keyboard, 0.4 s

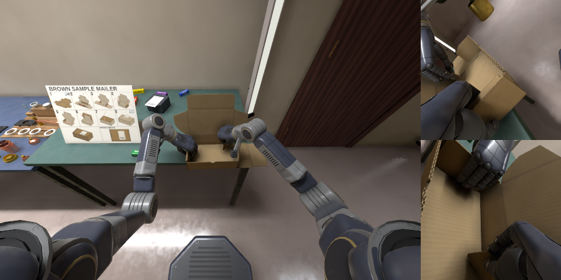R 80 548 462, 15 94 29, -85 -2 52, 0, tips 13 42 124, 20 55 127, 6 52 125, -13 48 122, -25 47 109. L -112 581 411, 0 99 12, -99 -2 10, 3, tips 15 -41 122, 19 -60 125, 5 -59 125, -12 -61 120, -27 -56 109. Base. Head 0 49. Camera 1382, 0 75 66, 100 0 0

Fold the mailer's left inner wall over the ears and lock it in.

L> d3 r1 i14 e1 l2 x3
